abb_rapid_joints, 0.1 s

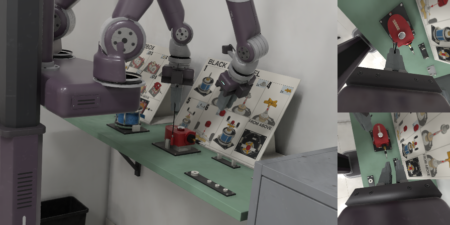R joints 26 21 26 111 59 45 12, 406 -210 190, 21 57 -79, 97 -6 22, 16. L joints -39 31 15 106 0 28 -94, 353 -52 147, 0 0 -100, 72 -69 -1, 2. Torso joints 710. Base. Camera -616 -1272 511, 59 77 -24, 80 -59 8
T_ROB_R: MoveAbsJ [26.3,20.7,25.9,110.8,59.2,44.6,11.8], vmax, fine, tool0;
T_ROB_R: g_MoveTo 16.1;
T_ROB_L: MoveAbsJ [-39.4,31.3,14.8,105.9,0.0,28.3,-94.4], vmax, fine, tool0;
T_ROB_L: g_MoveTo 2.5;
Set_torso [710.2];
Set_base [0.0,0.0,0.0];

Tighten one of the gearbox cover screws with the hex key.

T_ROB_L: MoveAbsJ [-39.4,31.1,15.2,105.5,0.2,28.5,-64.7], vmax, fine, tool0;
T_ROB_L: g_MoveTo 0.0;
Set_base [-0.1,0.0,0.0];
